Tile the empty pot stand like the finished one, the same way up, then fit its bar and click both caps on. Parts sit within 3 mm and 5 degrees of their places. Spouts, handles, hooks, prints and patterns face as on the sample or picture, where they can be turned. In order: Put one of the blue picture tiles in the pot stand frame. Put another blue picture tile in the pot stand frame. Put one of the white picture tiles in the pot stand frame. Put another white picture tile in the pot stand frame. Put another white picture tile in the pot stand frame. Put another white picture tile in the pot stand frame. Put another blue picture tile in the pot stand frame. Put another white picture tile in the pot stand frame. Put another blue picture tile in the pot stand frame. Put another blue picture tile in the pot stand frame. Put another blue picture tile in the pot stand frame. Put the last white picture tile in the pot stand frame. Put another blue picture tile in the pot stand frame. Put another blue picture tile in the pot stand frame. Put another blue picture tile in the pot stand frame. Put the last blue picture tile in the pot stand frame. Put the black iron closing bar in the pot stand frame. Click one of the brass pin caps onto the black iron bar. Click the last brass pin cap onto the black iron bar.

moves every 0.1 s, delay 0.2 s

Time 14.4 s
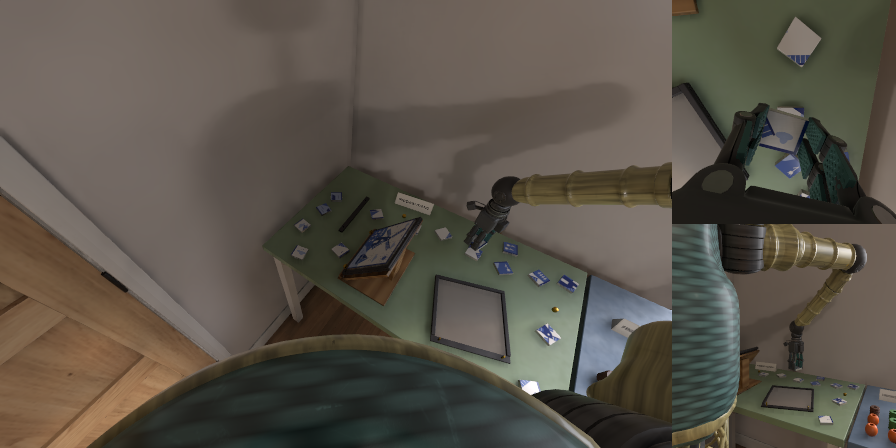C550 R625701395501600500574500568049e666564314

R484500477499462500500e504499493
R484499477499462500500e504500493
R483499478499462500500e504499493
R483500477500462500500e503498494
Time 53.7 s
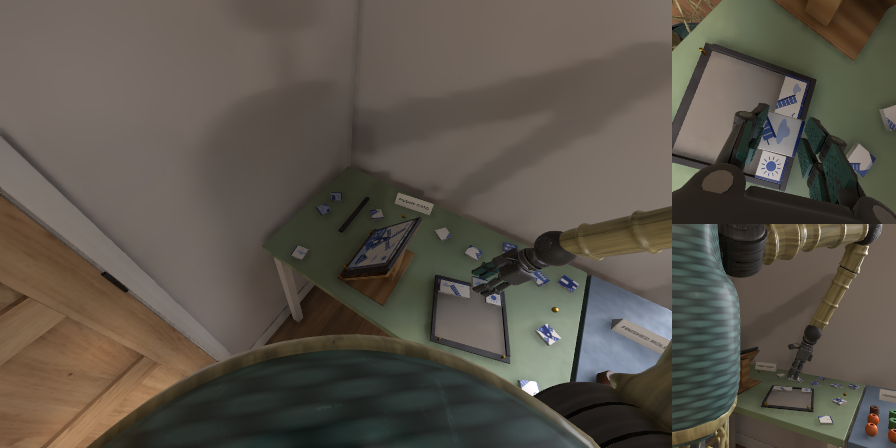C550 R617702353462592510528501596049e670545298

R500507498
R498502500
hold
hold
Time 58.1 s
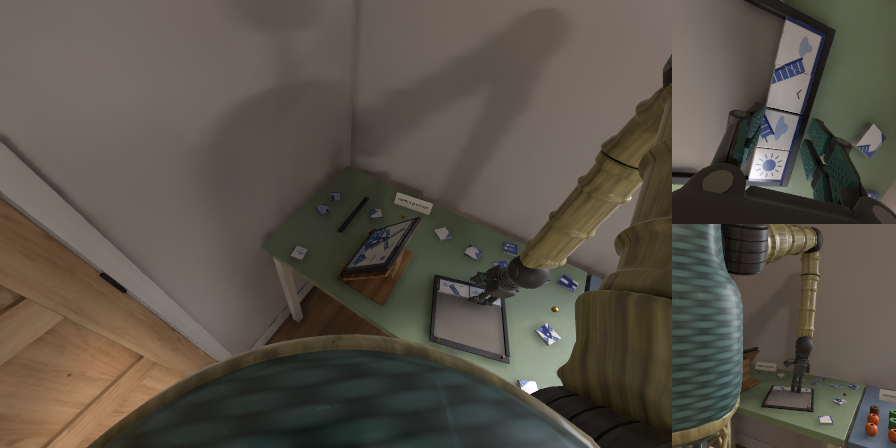C550 R618715354492597524531480593058e624538348

R501500502
R502501501
R502501500
R499498499
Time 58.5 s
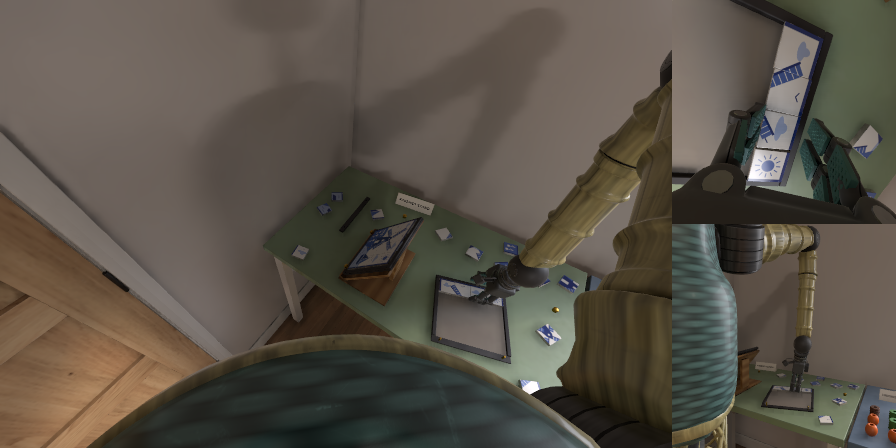C550 R620714355493597524531480593057e627538349

R498496498
R499494498
R501491497500501500500
R502484493499504500500e502484492
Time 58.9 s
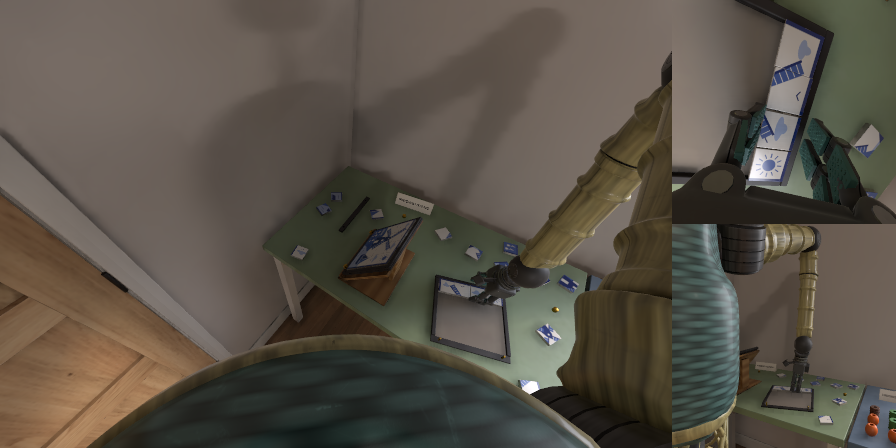C550 R620713354493597524531479593056e627537348

R503478485498508500507e500478490
R505475474498514499500e498476490
R508478463497520499500e498479491
R512485453495526500500e503486491
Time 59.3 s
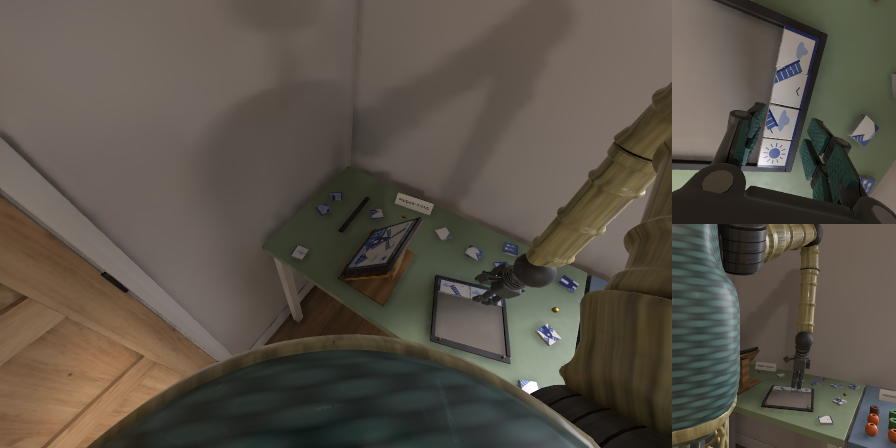C550 R620706350495597523539481590056e626529344

R514492447494530500500e510493489
R515496443494532501500e519499484
R516499441494533502500e527502479
R517500441494533502500e534503472
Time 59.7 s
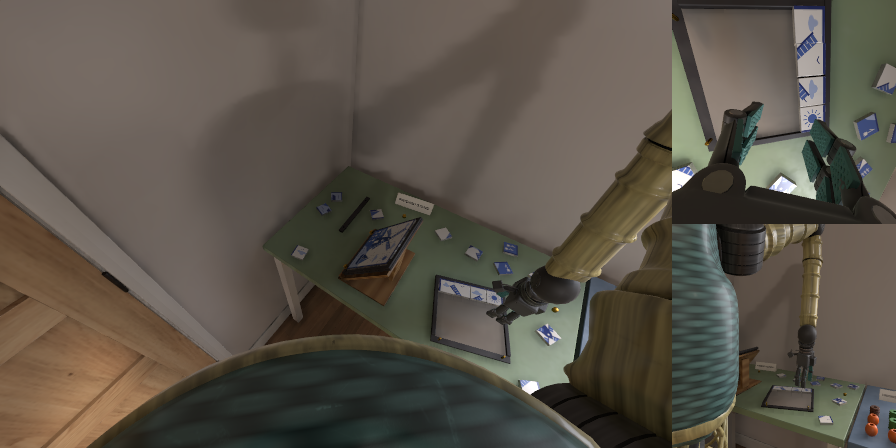C550 R625700329503599516571487569063e631525338

R516502442494532503500e537505467
R516505443495532504500e541507460
R515509448495529503500e541511458
R512514455496524503500e537517462
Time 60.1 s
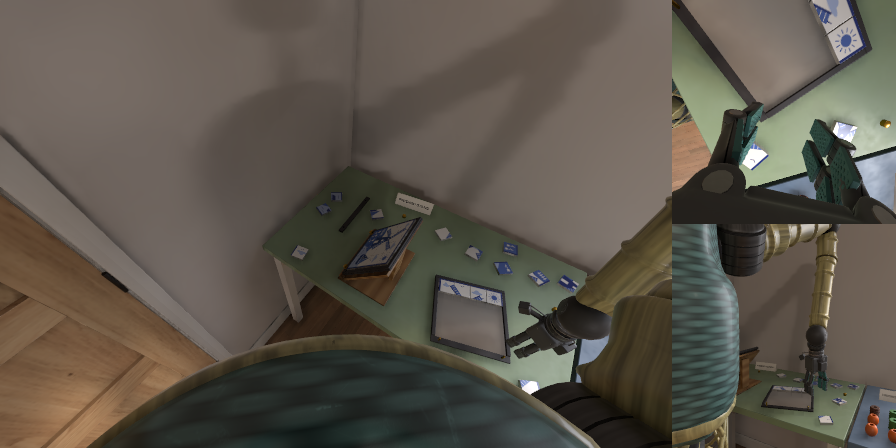C550 R631700307504600507594494534063e643526328

R510518466498519503500e529521472
R506519479498512502500e521520482
R503515489499506500500e513517491
R501510496
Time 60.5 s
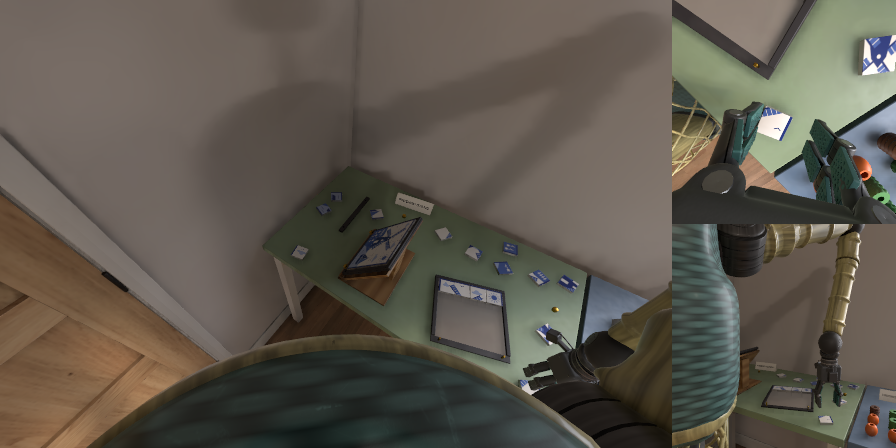C550 R637707287500600501600500495063e661535309

R500505499500501500500
R499502500
hold
hold
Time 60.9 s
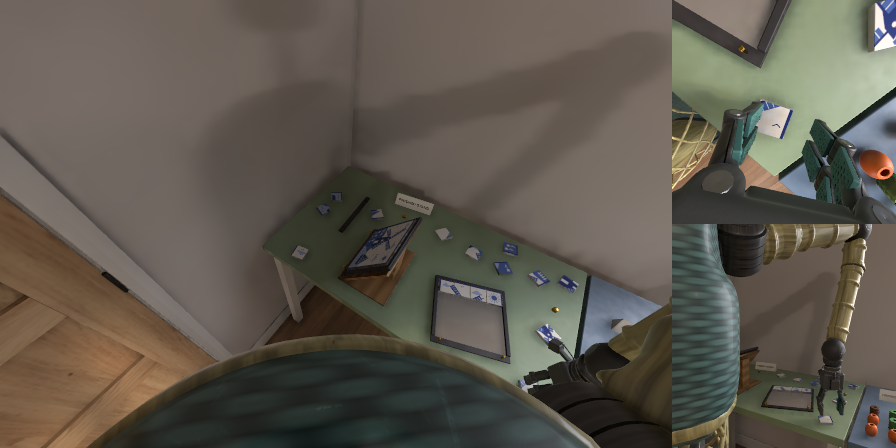C550 R637712285500600500600500491063e664538308

hold
hold
R499499500
hold
R499499500
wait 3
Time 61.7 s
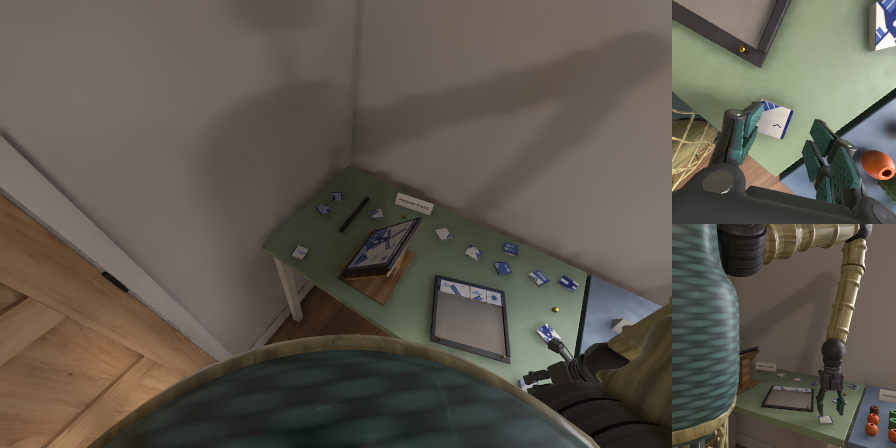C550 R637711285500600500600501491063e663538308

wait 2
R493506500499502500500
R487512501499504500500
R489516502
R495516501500501500481
R498511500
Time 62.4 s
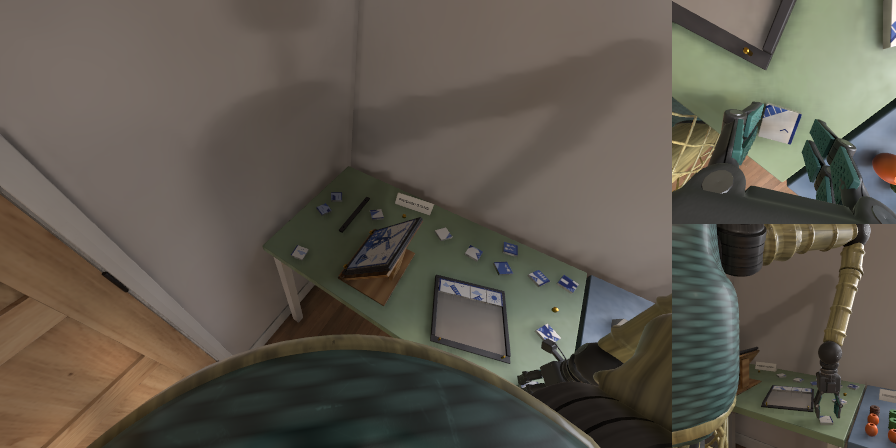C550 R634716286500600499599500487063e664544311

hold
R498500500
hold
R499500500500500500493
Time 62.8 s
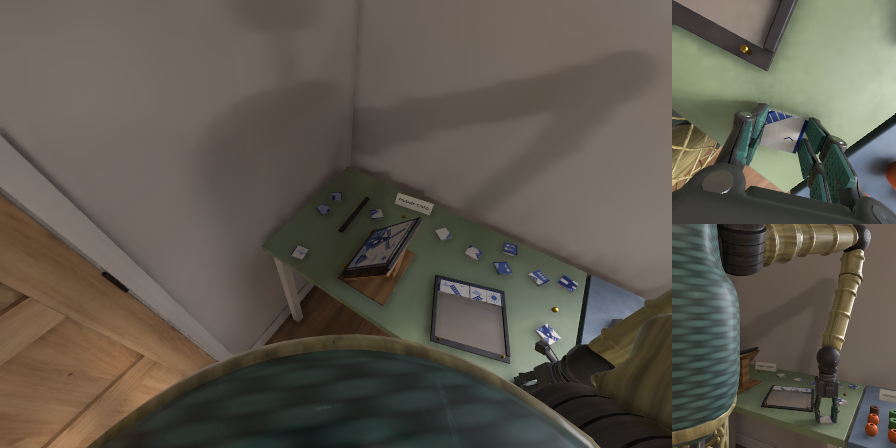C550 R633719286500600499599500487049e664547312

R500500500500500500504
hold
R500497500
R500492500500501500500
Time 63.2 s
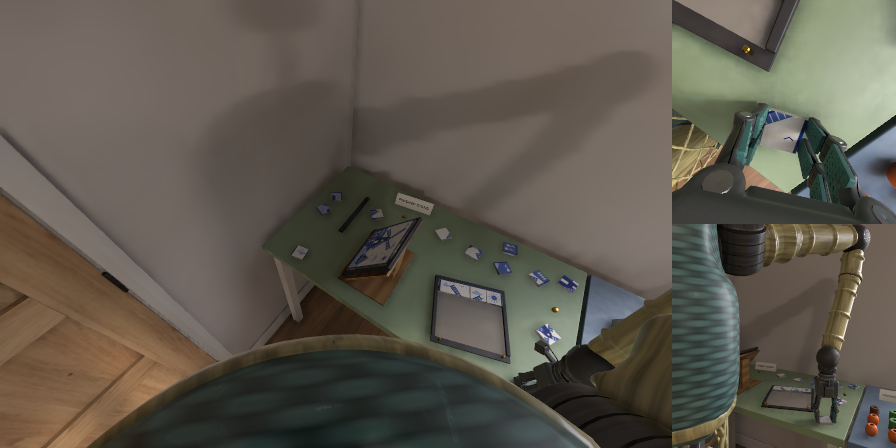C550 R633719286500600499599500487049e664547312

R499483502500503500500
R497475504501506500500
R494469508501512500500
R491468512500519500500
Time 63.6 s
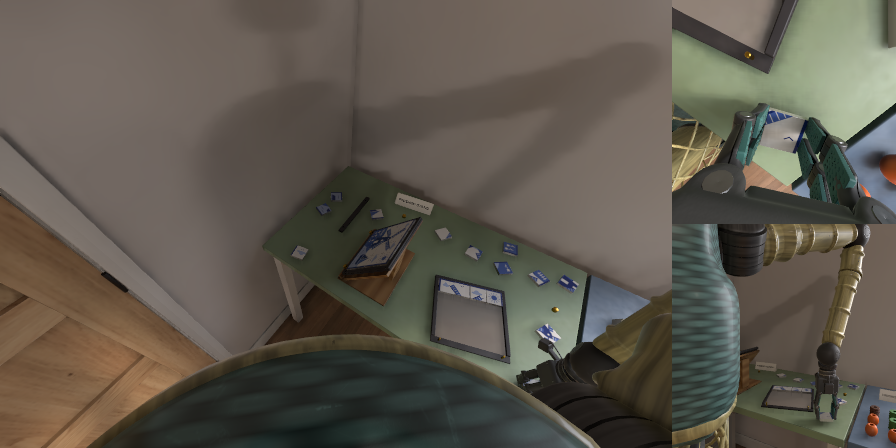C550 R632712287499600500598501483049e662540310

R488473517500527500500
R486482521500532500500
R485491523500535500500e498491496
R485496524501537500500e502498495
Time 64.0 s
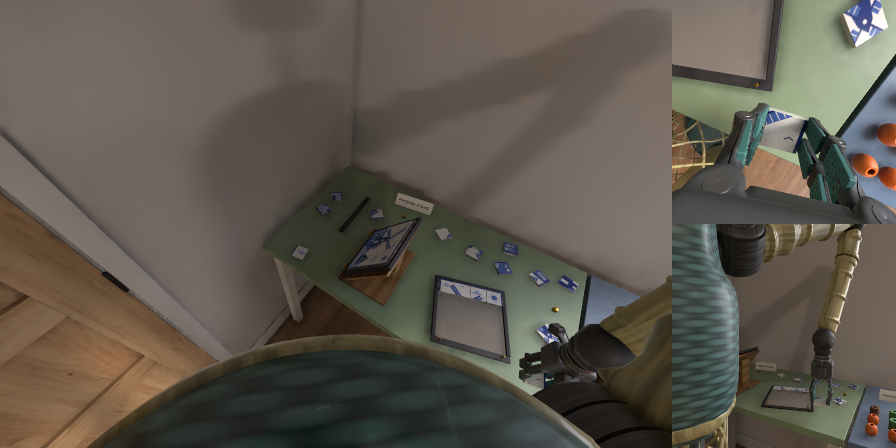C550 R629702292500600500588500453049e659529309

R484499524501538500500e504503495
R484499524501538500500e506505494
R484499525501538500500e507507493
R484500525501538500500e509509492
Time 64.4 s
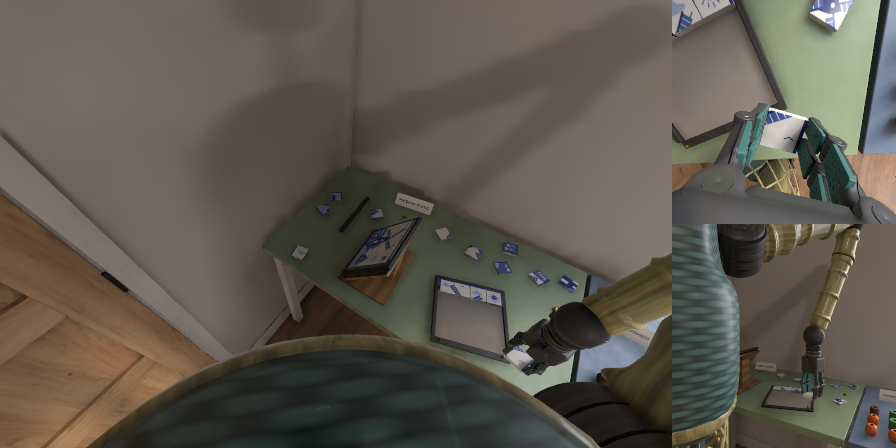C550 R622700304500600500544500410049e659528308

R485500524501538500500e511512490
R484500524501538501500e515516485
R484499524501538501500e516519483
R484500524500538500500e519524481
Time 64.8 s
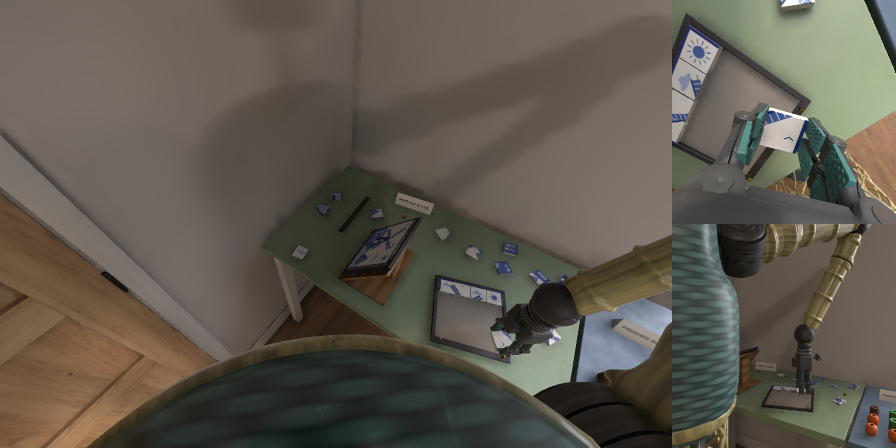C550 R616700313501600500495500400049e662531305

R484499525500538500500e520528479
R485500524501538500500
R484500524501538500500
R484500523501537500500
